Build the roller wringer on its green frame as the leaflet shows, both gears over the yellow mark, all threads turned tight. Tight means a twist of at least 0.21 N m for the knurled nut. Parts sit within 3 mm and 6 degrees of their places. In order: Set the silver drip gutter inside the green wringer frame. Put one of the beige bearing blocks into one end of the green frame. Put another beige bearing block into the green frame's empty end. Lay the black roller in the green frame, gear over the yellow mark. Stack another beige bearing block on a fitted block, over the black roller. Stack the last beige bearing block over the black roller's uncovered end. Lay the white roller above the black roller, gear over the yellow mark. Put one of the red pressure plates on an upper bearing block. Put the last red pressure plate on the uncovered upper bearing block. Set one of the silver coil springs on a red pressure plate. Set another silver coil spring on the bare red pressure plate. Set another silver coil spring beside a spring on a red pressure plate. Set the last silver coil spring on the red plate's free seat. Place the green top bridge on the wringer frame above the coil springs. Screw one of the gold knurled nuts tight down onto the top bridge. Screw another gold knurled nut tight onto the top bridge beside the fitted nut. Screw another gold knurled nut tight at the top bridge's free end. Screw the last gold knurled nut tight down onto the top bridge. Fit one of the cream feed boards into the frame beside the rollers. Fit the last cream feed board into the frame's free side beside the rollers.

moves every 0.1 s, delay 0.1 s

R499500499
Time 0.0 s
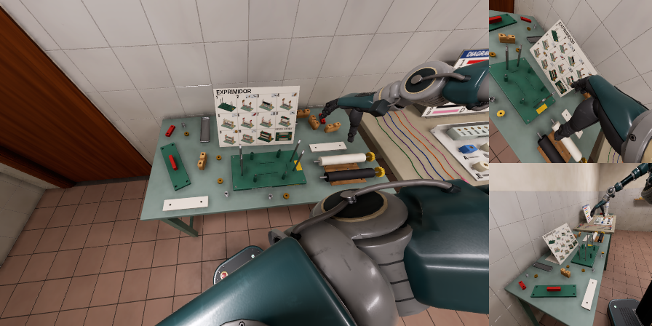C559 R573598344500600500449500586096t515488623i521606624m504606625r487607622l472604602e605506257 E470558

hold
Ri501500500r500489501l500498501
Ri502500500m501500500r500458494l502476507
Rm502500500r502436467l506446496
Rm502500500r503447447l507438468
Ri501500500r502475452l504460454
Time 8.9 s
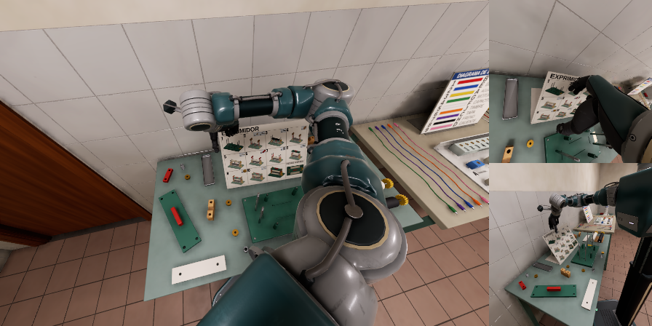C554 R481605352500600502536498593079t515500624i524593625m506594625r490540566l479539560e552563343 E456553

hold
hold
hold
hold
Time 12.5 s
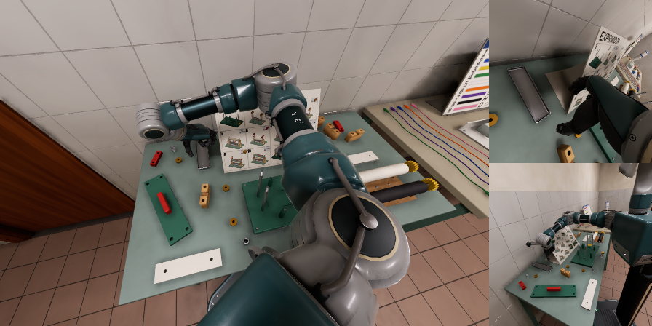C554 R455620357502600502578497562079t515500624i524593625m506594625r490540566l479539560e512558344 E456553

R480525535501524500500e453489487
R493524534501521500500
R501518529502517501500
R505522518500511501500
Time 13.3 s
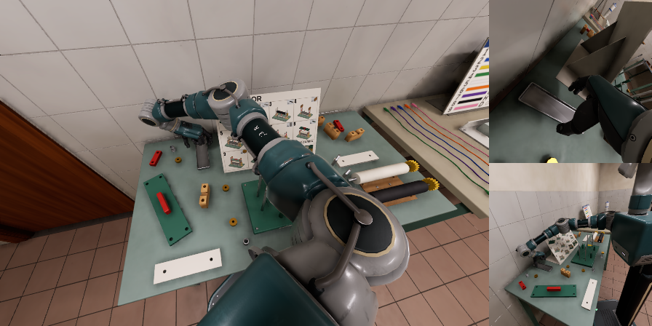C554 R449637376504600500597496524079t515500624i524593625m506594625r490540566l479539560e494563338 E456553

hold
hold
R502509498t500506500i500494500m500495500
R503519498
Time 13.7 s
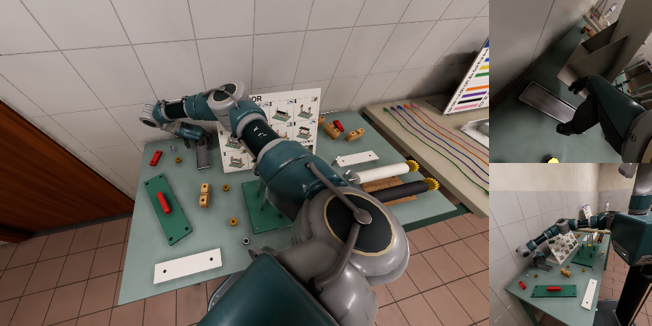C554 R449640376503600501597496524074t515502624i524591625m506592625r490540566l479539560e493564338 E456553

R503522498m500495500
R501518499t500505500i500494500m500495500
R501513498t500505500i500494500m500495500
R501508498t500505500m500495500
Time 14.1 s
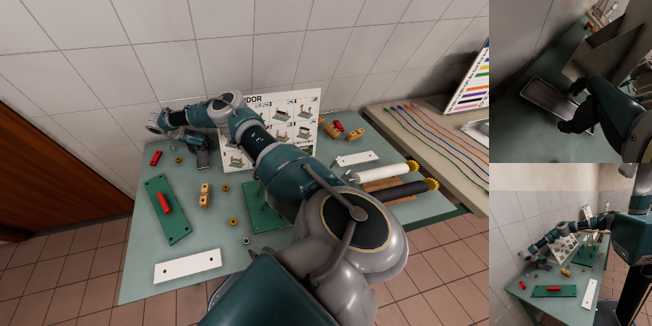C554 R449647376504600501597496524062t515508624i524584625m506586625r490540566l479539560e492569336 E456553

R501504499t500505500i500495500m500495500
Rt500505500i500495500m500495500
Rt500504500i500495500m500495500
R500499498t500499500i500501500m500495500
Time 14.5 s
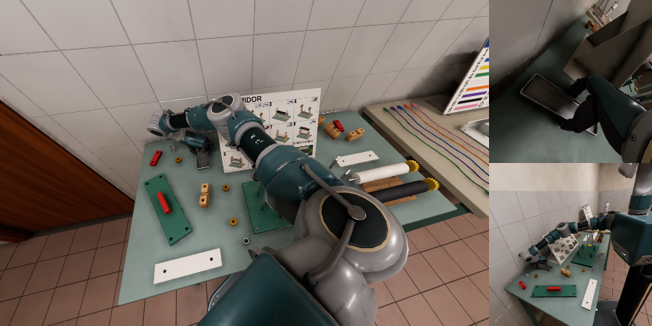C554 R449648376504600501597496524054t515512624i524580625m506581625r490540566l479539560e492569336 E456553

Rt500501500i500499500m500499500
Rt500507500i500497500m500498500r500500499l500500499
R500498499t501513499i500494500m500497499r500500497l500500497
R500497499t501515499i499494500m500495499l501500497
R500491498i499494499m500494498r500500497
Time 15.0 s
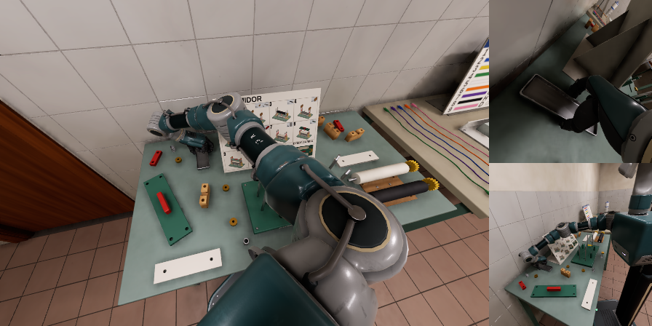C554 R449648376504600501597496524052t515513624i524580626m506580626r490540564l478539558e492569336 E456553

R501485498t501514498i499492499m500492498r500500497l501501498e502490502
R501486499l501500498e501491501
R500490499t500514498m500493499r500500497l500500498e499496500
R500495498r500500497l500500498e500499499
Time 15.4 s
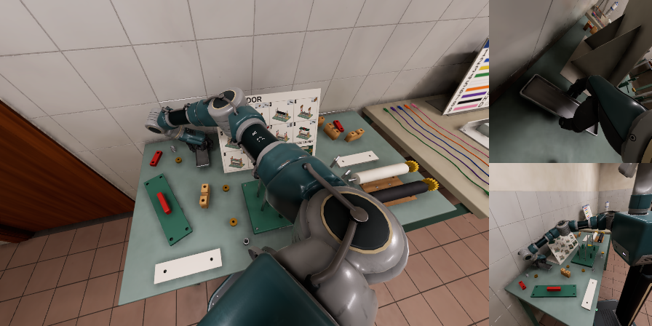C554 R449644376503600501597497524051t515513624i523579625m506579625r490540561l479540555e493566337 E456553

Re499500499
Rr500501497l500501498
hold
R500497497500499501500
